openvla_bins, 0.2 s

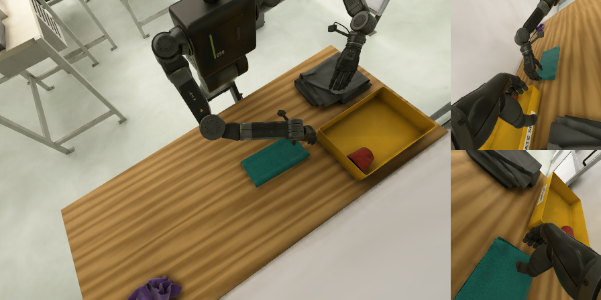R 349 -44 994, 4 45 89, 88 -43 18, 46, tips 15 16 124, 21 77 125, 4 77 125, -13 78 122, -28 80 109. L 470 -295 916, 4 57 82, 45 -75 49, 60, tips 15 -9 124, 21 -84 125, 4 -84 125, -12 -85 122, -27 -87 110. Base. Camera 1786, -14 -40 -91

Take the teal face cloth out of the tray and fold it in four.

130 133 140 128 128 128 122 128 128 128 128 128 128 128 128 128 128 128 128 128 128 128 128 128 128 128 128 128 159 128 128 128 128 128 128 128 128 128 128 128 128 128 128 128 128 128 128
